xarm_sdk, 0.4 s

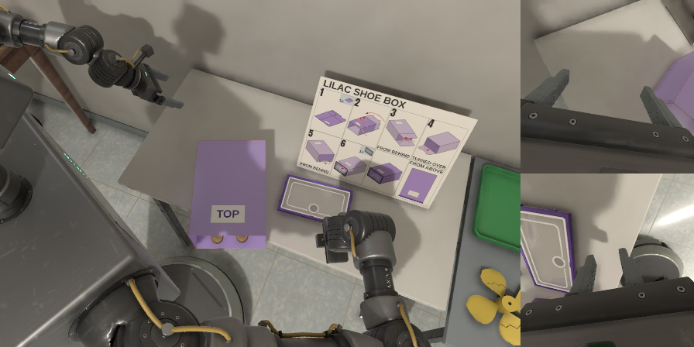R 493 -269 818, 13 14 -98, -63 -75 -19, 36. L 461 359 944, 62 -17 -77, -26 -97 0, 110. Base. Camera 162 -365 1798, 31 35 -88, 73 -68 -1
right.set_servo_cartesian([493.0, -268.7, 818.3, -169.1, -0.8, -40.1])
right.set_gripper_position(278)
left.set_servo_cartesian([461.4, 359.3, 943.7, 179.9, -40.0, -14.9])
left.set_gripper_position(849)
base.move(0.0, 0.0, 0.0)

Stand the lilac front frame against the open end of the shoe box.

right.set_servo_cartesian([535.3, -181.4, 807.2, -178.7, 8.9, -57.2])
left.set_servo_cartesian([461.1, 359.6, 943.6, 179.8, -40.0, -14.9])
base.move(0.2, 0.0, 0.0)
